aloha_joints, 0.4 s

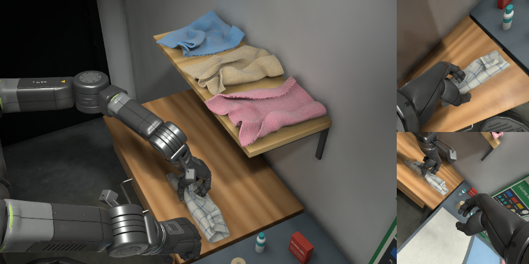R joints 18 146 -29 126 -23 18 152, 384 -395 968, 0 0 -100, 98 18 0, 20, tips 15 29 124, 24 64 125, 6 65 125, -10 40 66, -21 39 60. L joints 94 -12 -85 62 62 -87 73, 524 -166 833, -27 0 -96, -96 0 27, 34, tips 15 -20 125, 24 -71 125, 6 -69 126, -10 -41 66, -21 -39 60. Torso joints 191. Base. Camera 207 -861 1771, 32 66 -68, 89 -45 -1
[1.636, -0.211, -1.484, 1.076, 1.086, -1.515, 1.281, 0.36, 0.015, -0.020, 0.125, 0.024, -0.071, 0.125, 0.006, -0.069, 0.126, -0.010, -0.041, 0.066, -0.021, -0.039, 0.060, 0.312, 2.555, -0.507, 2.200, -0.395, 0.322, 2.653, 0.21, 0.015, 0.029, 0.124, 0.024, 0.064, 0.125, 0.006, 0.065, 0.125, -0.010, 0.040, 0.066, -0.021, 0.039, 0.060, 0.191, 0.000, 0.000, 0.000]

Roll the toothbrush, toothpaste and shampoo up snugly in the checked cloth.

[1.635, -0.225, -1.474, 1.026, 1.099, -1.509, 1.245, 0.20, 0.015, -0.028, 0.125, 0.024, -0.063, 0.125, 0.006, -0.059, 0.126, -0.010, -0.041, 0.066, -0.021, -0.039, 0.059, 0.312, 2.555, -0.507, 2.200, -0.395, 0.322, 2.653, 0.21, 0.015, 0.030, 0.124, 0.024, 0.064, 0.125, 0.006, 0.064, 0.125, -0.010, 0.039, 0.065, -0.021, 0.039, 0.059, 0.191, 0.000, 0.000, 0.000]
